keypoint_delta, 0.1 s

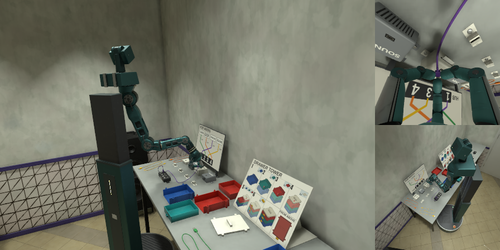R 34 747 1809, 18 89 42, -63 -23 74, 10, tips 0 -14 137, 13 8 137, -9 5 134. Base. Camera 825, -1 23 97, 100 6 0

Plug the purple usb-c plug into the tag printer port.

R501517502493499503505503489t500503498i495498497m499501500
